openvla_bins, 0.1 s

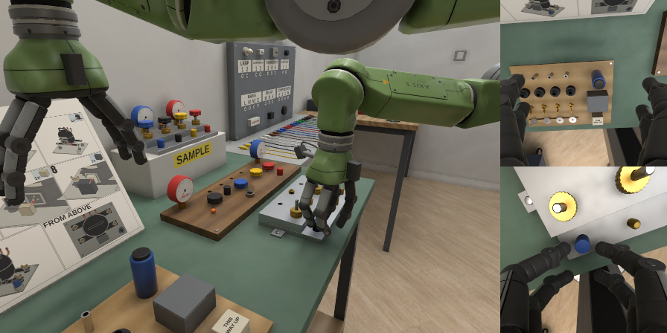R 149 107 566, 0 94 35, 78 -22 59, 26, tips 19 -21 147, 18 21 147, -18 20 146, -18 -21 146. L -214 3 363, 0 94 35, 59 -29 76, 126, tips 18 74 147, 18 -74 147, -18 -74 147, -18 74 147. Base. Camera 323, 0 -94 -35

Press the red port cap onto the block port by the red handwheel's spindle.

128 114 126 128 128 128 52 128 128 128 128 128 128 128 128 128 128 128 128 128 128 128 128 128 128 255 128 128 128 128 128 128 128 128 128 128 128 128 128 128 128
